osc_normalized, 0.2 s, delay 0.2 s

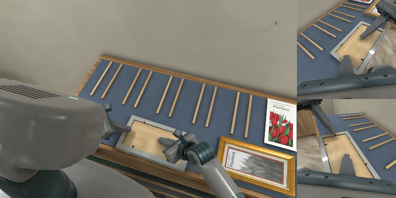R 513 -32 43, 39 63 -67, 85 -52 0, 0. L 507 118 62, 44 -47 -77, -73 -69 1, 0. Base. Camera -16 -173 1004, 59 22 -78, 34 -94 -1

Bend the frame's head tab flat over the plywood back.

[-0.002, 0.000, 0.001, 0.000, 0.000, 0.000, 1.00, -0.004, -0.039, -0.033, 0.000, 0.000, 0.000, 1.00, 0.000, 0.000, 0.000]
